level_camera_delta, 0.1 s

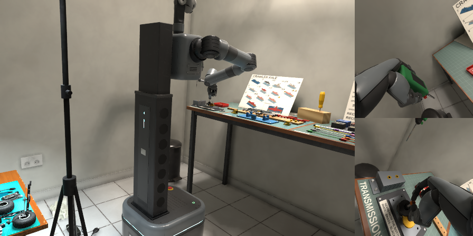R 264 266 1980, 1 100 4, 31 -4 95, 1, tips 16 32 108, 25 55 110, 6 44 67, -13 41 59. L 182 64 2264, 0 100 0, -70 0 -71, 36, tips 16 -18 123, 26 -70 124, 6 -70 125, -16 -87 121. Base. Camera 1135, 1 21 98, 100 -5 0

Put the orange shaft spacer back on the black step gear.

R501501498500500500499t501503499i500496498m500500501r500500500 L501498498500500500485t506463488i498524492m500515494r500500500 B500500500
